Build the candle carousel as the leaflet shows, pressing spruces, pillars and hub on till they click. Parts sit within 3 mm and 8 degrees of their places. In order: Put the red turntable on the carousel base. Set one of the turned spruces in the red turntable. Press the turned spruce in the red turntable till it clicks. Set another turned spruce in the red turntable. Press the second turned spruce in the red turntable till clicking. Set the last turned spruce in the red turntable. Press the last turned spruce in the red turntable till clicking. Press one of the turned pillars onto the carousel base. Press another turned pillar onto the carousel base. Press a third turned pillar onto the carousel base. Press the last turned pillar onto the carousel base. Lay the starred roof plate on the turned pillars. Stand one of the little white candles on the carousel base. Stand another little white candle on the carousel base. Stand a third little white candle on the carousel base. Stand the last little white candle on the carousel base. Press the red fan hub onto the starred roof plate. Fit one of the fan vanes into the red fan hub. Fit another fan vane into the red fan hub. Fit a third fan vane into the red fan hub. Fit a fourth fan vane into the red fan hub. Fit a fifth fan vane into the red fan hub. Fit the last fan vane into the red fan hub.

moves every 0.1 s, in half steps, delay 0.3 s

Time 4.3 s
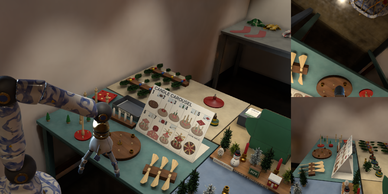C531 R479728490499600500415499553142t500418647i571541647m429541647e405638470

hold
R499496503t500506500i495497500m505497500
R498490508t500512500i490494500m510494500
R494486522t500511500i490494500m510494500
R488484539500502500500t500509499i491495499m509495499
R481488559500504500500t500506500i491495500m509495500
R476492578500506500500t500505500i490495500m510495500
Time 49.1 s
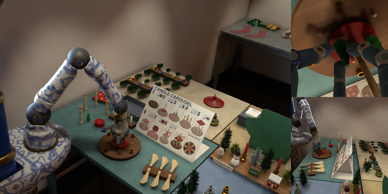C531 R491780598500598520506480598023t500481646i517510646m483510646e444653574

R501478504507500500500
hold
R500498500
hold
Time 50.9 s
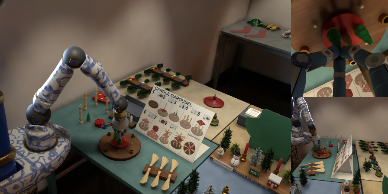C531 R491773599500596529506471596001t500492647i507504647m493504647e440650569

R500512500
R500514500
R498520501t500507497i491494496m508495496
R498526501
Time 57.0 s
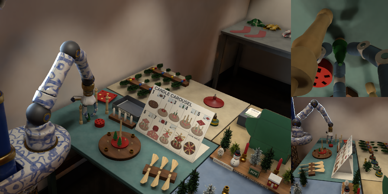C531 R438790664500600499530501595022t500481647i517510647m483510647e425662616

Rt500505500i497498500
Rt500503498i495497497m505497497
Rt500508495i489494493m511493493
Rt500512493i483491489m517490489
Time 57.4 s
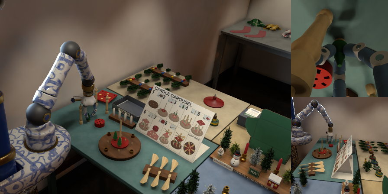C531 R438790664500600499530501595013t500486647i513507648m488507648e425663616

Rt500513493i483491489m517490489
Ri484491490
R500498500
R500490500
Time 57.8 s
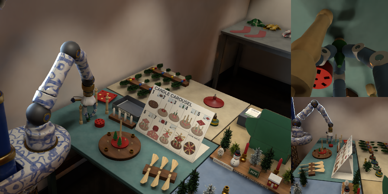C531 R438791664500600499530501595010t500487646i511506646m489506647e425663616

R503478498
R511466492500504500500
R524458485498510501500
R537460476498520504500
R548462470498528504500
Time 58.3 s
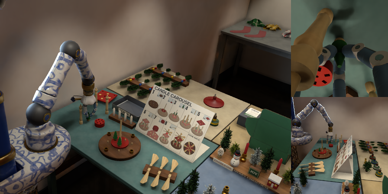C531 R438788664500600499530501595010t500487646i511506646m489506647e425662615

R551466468497534502500
R550470466497536502500
R550474466497536502500
R550476466495536504500
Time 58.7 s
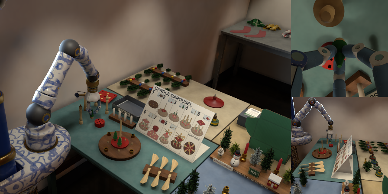C531 R444781660498600499540502592010t500487646i511506646m489506647e426657608

R551476468495536504500
R553478467497536502500
R550480464495536504500
R550480464494536502500
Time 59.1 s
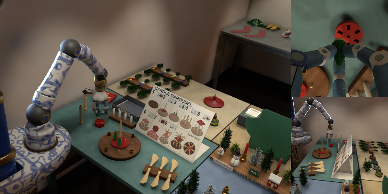C531 R457774652495600497566506575010t500487646i511506646m489506647e429655603

R551482465494536502500
R553484464494536502500
R550486464494536502500
R550486464494536502500
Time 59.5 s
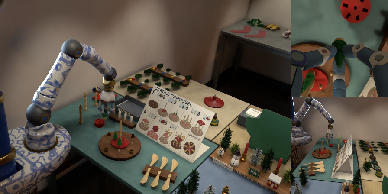C531 R468769644491600495584510554010t500487646i511506646m489506647e431654600

R550488464494536502500
R552490462493536500500
R551492461493534500500
R549492459493534500500
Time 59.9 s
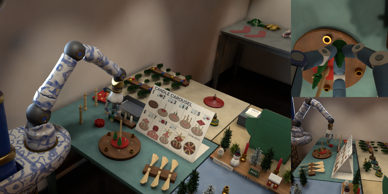C531 R479765636488599494595513528010t500487646i511506646m489506647e435655598

R549496459493536500500
R548502458493536500500i484492491m517491489
R544508455493532500500
R540516456494526502500
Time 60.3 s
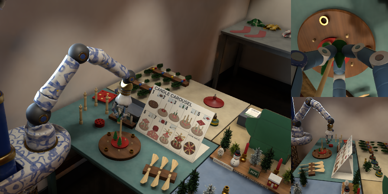C531 R490763628485599492599515501010t500487646i511506646m489506647e440658597

R526526461496516501500
R512534469499508498500
R499538478499504498500
R495538489
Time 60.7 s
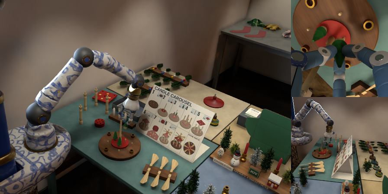C531 R500765618482598491596515476010t500487646i511506646m489506647e446662597

R495530496
R496518498
R497508500
hold
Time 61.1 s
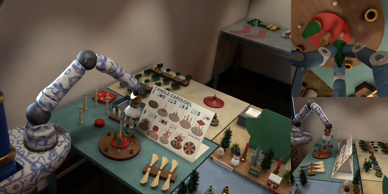C531 R501773613482598491595515472010t500487646i511506646m489506647e449665597

hold
hold
R500504500
R502510499
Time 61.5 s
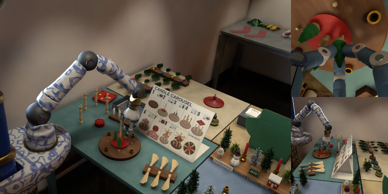C531 R500776613482598491595515472010t500487646i511506646m489506647e450666597

R503514500
R501512502
R500510500
R499508498
R499508498
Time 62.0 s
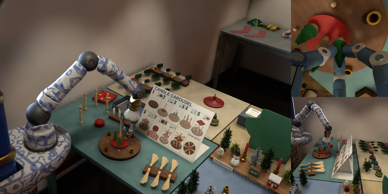C531 R501778613482598491595514472010t500487646i511506646m489506647e450667598

R500508500
hold
hold
hold
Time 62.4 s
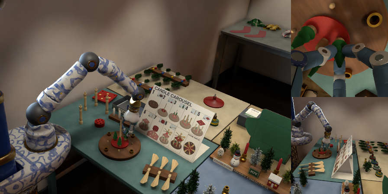C531 R501780613482598491595515472010t500487646i511506646m489506647e451668598

Rt500506497i492496496m509495495
Rt500500499i499500500m501500500
Rt500499500i501500500m499500500
Rt500499500i501501500m499501500
Rt500498500i502501499m499501499
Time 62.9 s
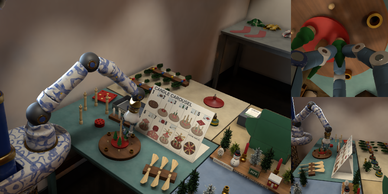C531 R501781613482598491595514472010t500487646i512506646m489507647e451668598

Rt500497500m498501500
Rt500495500i504503500m495503500
Rm496502500
Rt500498500
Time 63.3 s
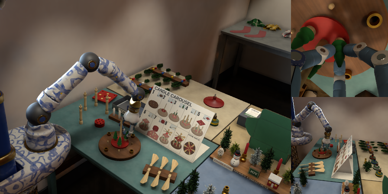C531 R501781613482598491595514472014t500485646i513507647m487508647e451668598

hold
R500496500
R497490500500500503500
R496478498497500507500
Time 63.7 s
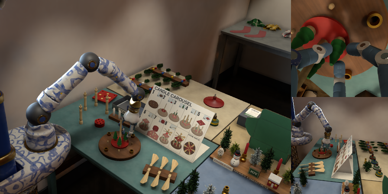C531 R501781613482598491595514472024t500480646i517510647m483510647e451668598

R496466498494500509500
R496464498493500510500
R497474500494500509500
R498486501
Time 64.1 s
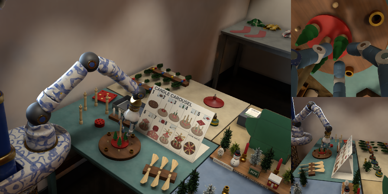C531 R500777613479597489594517472024t500480646i517510647m483510647e451667598

R499494498
hold
R500500500
hold
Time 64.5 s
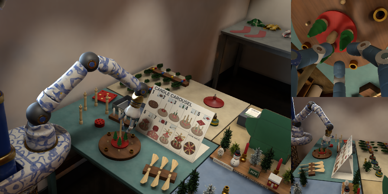C531 R499772613475596486594521471024t500480646i517510647m483510647e451667598

Rt500504500i496497500m505498500
R501502502500500503500
Rt500504500i495497500m505497500
Rt500504500i495497500m505497500
Rt500504500i495497500m505497500
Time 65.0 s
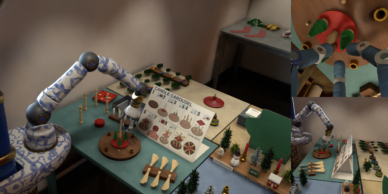C531 R499772613474596486594521471020t500482646i516509647m485509647e451667598

Rt500504501i495497500m505497500
Rt500504500i495497499m505497499
R500502500t500505500i495497500m505497500
Rt500506500i496498500
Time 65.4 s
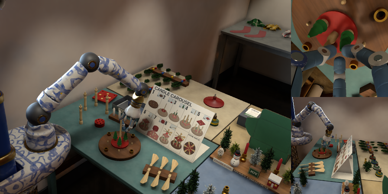C531 R499772613473595486593522471009t500487646i511506647m490506647e451668598

R500502500t500505500
R500504500t500504498i494497497m506497497
R500506500t500505497i492496496m508495496
R500508500
